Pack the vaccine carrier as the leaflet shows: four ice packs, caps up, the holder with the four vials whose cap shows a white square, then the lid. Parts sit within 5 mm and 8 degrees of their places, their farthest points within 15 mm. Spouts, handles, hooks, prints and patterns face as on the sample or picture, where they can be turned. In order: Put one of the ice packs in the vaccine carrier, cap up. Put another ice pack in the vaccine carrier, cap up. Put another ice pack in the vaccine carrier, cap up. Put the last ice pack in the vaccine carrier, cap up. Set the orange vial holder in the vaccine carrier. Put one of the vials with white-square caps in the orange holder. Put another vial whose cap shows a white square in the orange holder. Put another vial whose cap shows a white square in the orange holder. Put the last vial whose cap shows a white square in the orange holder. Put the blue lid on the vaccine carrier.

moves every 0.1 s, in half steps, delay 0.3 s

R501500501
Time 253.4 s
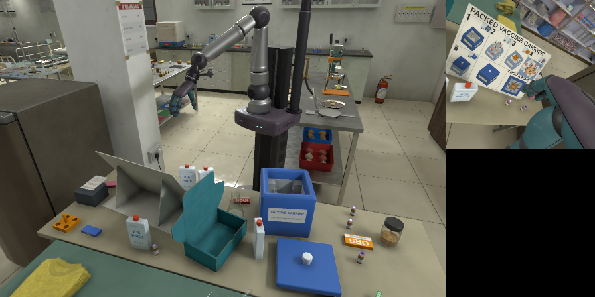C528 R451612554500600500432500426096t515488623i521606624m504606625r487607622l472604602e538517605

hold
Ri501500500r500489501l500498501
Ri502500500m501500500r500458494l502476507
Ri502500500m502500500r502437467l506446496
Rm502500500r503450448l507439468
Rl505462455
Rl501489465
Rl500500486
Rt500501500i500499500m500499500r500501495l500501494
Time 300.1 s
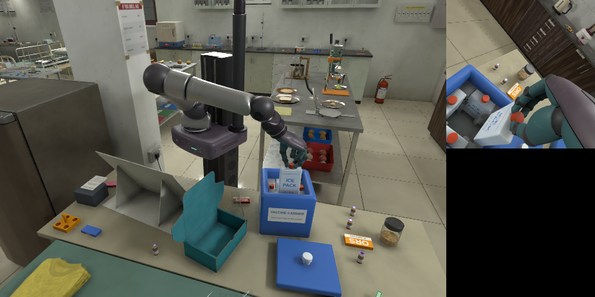C528 R554625453501600499600499503010t515535625i524559625m506560626r490543556l478542551e443556475

hold
hold
R500510503497500500500
R500522503494498500500
R499532501493498499500
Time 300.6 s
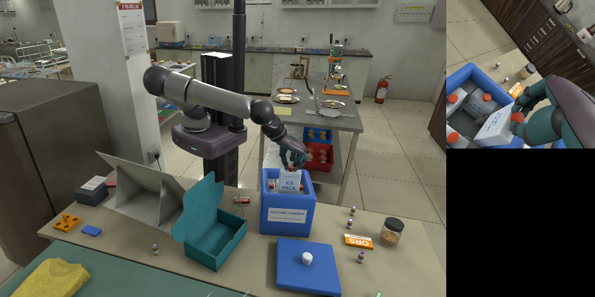C528 R554626453501600499600499503010t515535625i524559625m506560626r490543556l478542551e443556475

R499534501
R499524501
hold
hold
hold
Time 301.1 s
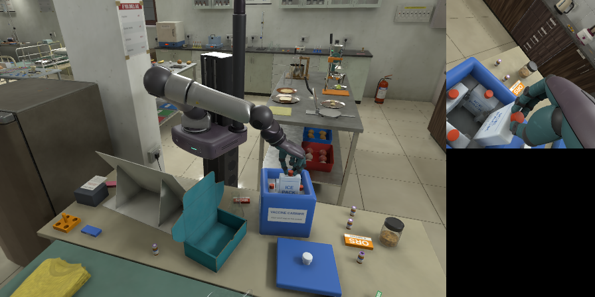C528 R554632452501600496600499504010t515535625i524559625m506560626r490543556l478542551e444557474

hold
R500516503t501519493i498491497m500490495
R500538503t500517494i499492497m500491496
R500564503501500501500t500515495i499493498
R499578501503500500500t500514495m500491496
R500586503503500500500t500513496i499494498
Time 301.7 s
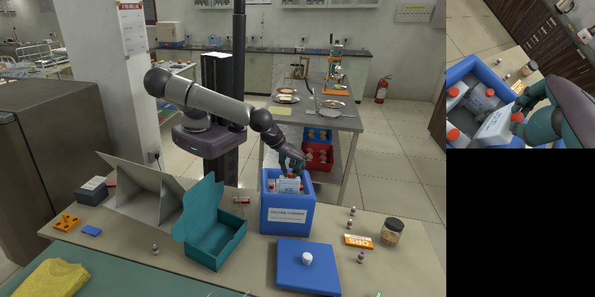C528 R554635452502600496600499504010t515534625i524559625m506561626r490543556l478542551e444558473

R500588503503500500500t500510497i499495498m500494497
R500576503t500504499i500499499m500498499
R500558503t500499500i500501500m500501500
R500532503t500497500i500503500m500503500
Rt500496500i500505500m500505500
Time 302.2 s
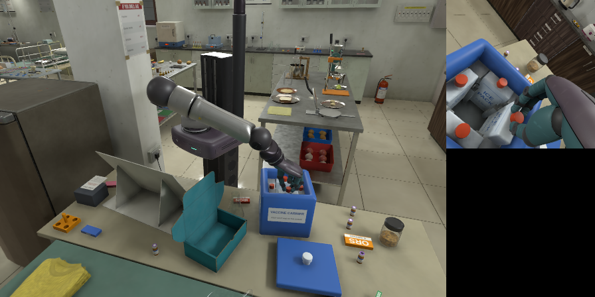C528 R554652452501600498600499504012t515534625i525560625m507561626r490543556l478542551e447565468

Rt500492499i499508500m499508499r500498504l500498503
Ri499506500m500504499r500499504l501497505
Rt500493500m500502500r500498507l501497505
Rr500500504l501499504
R499490501r500500503l500500504
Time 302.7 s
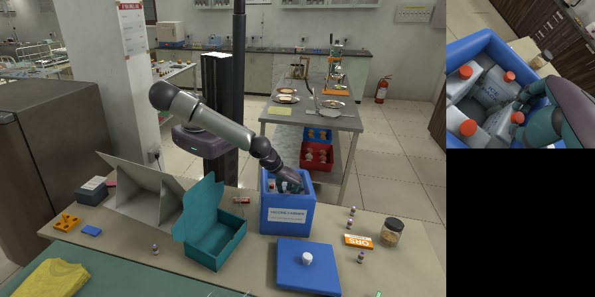C528 R554656452501600498600499504026t515527624i524567625m506568625r490542559l478540553e448567467

R499470501m500499500r500500502
R492440503501502499500t501502500i500499500r500499503e479482513
R479410501500504500500t501508499i500497500m500497499r500499501l501500500e463466525
R453394504500508500500t500504500i500498500m500498500r500499502l501500501
R424394503500512500500t500503500m500498500r500500501l501500500
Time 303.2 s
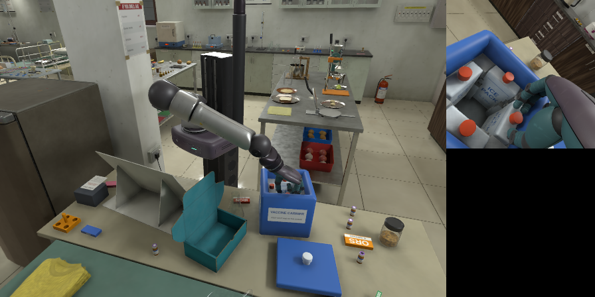C528 R553651452501600499600499503028t515525624i524568625m506568625r490541565l478539559e447565468

R395406506500516500500t500498500m500501500l500500501
R377422504501518501500t500499500m500501500
R364438506501520501500
R359452506501522501500
R356462506501522501500
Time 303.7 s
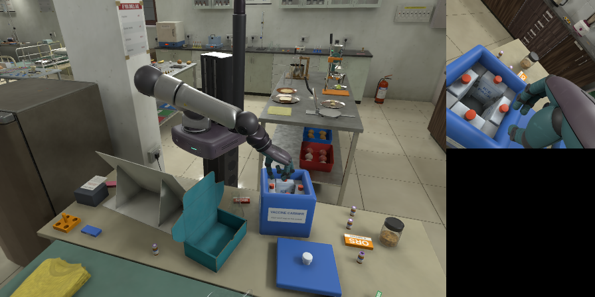C528 R538633453501600498600499495024t515528624i524566625m506567625r490540566l479539560e431555481

R354468507501522501500e393494605
R353474506501522501500
R352480507501522501500
R352484507500524500500
R352488507500524500500
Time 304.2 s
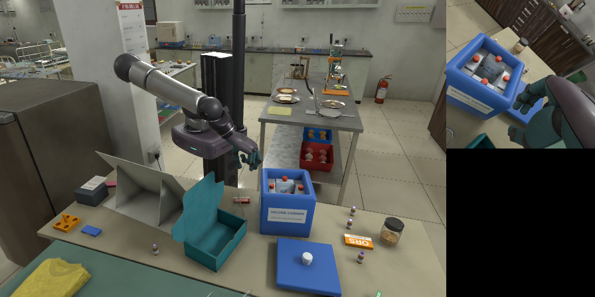C528 R509625454501600499598499480024t515527624i524566625m506567625r490540566l478539560e408551502

R350490506500524500500
R350494506501522501500
R350498506501522501500e449536610
R350500506501524501500e458538605
R350504506501524501500
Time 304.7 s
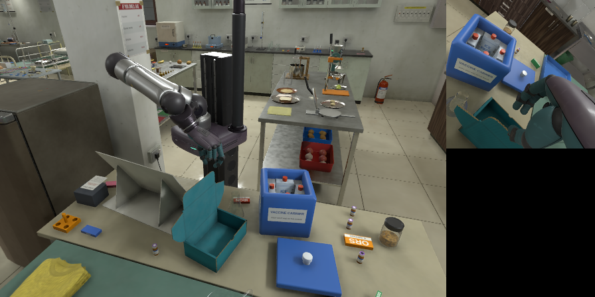C528 R478623455501600499593499464024t515527624i524566625m506567625r490540566l478539560e393555527

R350506506501524501500
R352510504501522501500
R352512504500522500500
R352514504501524501500
R352518507501524501500
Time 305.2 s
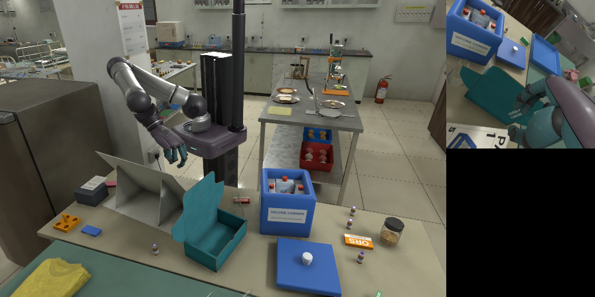C528 R448623456500600499586499449024t515527624i524566625m506567625r490540566l478539560e386562547

R353520506501524501500e492534551
R353524506500522500500
R354526504500522500500
R354530504501522501500
R356534506501524501500
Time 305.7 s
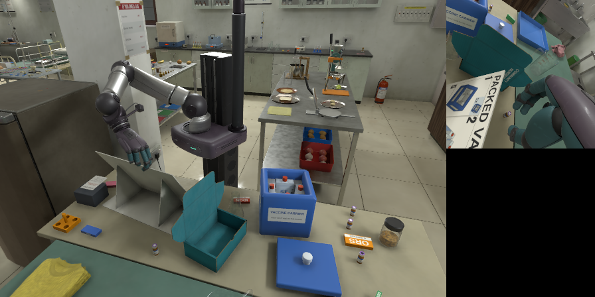C528 R417627457501600500576499435024t515527624i524566625m506567625r490540566l478539560e384569560

R356536506500524503500
R357542504500522503500e487538504
R359544506500522503500e484544496
R361550503500522500500
R363556504501522501500
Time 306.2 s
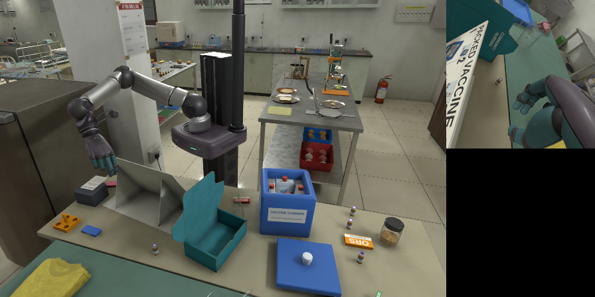C528 R385635459500600500564500423024t515527624i524566625m506567625r490540566l478539560e382576564

R367562503500522500500
R371570504501520501500
R376580506501520501500
R383588504500518503500e484568465
R394600504500516503500
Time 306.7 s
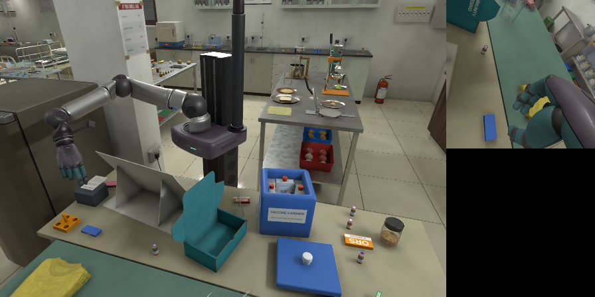C528 R359646459501600500553500415024t515527624i524566625m506567625r490540566l478539560e379586560

R411612504499514501500
R432612503501512501500
R456600501
R477578500
R492552503499502501500
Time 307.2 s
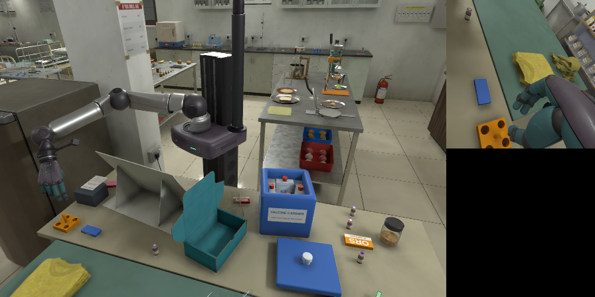C528 R338666461501600500543500410024t515527624i524566625m506567625r490540566l478539560e376600552

R499530501
hold
hold
hold
hold
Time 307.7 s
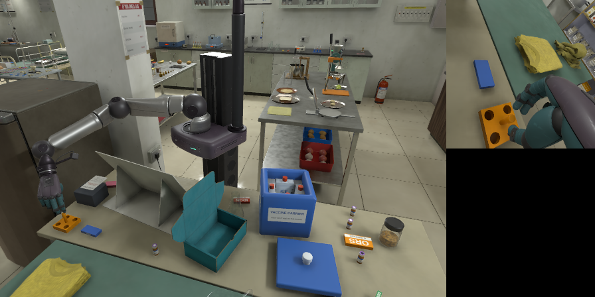C528 R335678461501600500541500409024t515527624i524566625m506567625r490540566l478539560e376606550

hold
R503498500
hold
R504498499
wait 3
R503508497
R504520496
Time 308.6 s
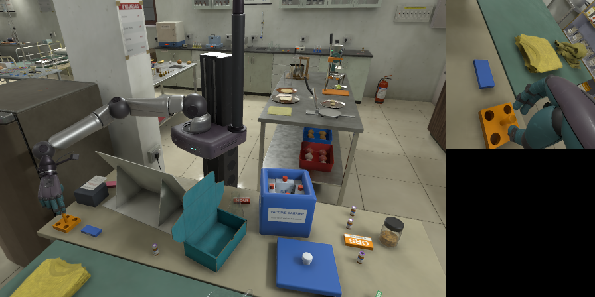C528 R335678460501600500541500409024t515527624i524566625m506567625r490540566l478539560e376606550

R504532496e500524489
R503534497t500504500i500496500m500495500e503528494
R501528499
R501520501t500504500i500495500m500495500
R501510501t500503500i500495500m500495500
Rt500503500i500495500m500495500
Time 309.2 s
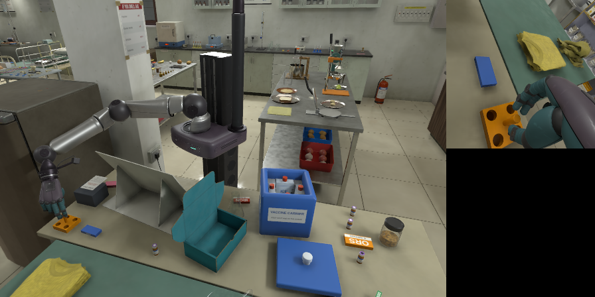C528 R336683460501600500541500409018t515530624i524563625m506563625r490540566l478539560e376610549

Rt500503500i500495500m500495500
Rt500503500i500495500m500495500
Rt500499500i500495500m500500499
Rm500501500
R501488501t500506499i499498499m500497499l501500499
